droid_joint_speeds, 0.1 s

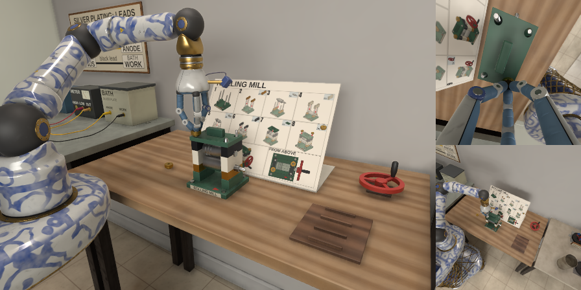R joints -33 60 -103 110 58 91 111, 405 -186 179, 0 0 -100, -98 19 0, 5, tips 0 -10 147, 9 6 147, -10 5 147. Torso joints 472. Base. Camera -169 -658 383, 77 54 -33, 56 -83 -4

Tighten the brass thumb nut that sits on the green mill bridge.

[0.03, -0.02, -0.01, -0.04, 0.01, 0.05, 0.14, 0.94, 0.000, 0.000, 0.000, 0.000, 0.000, 0.000, 0.000, 0.000, 0.000, 0.001, 0.000, 0.000, 0.00]
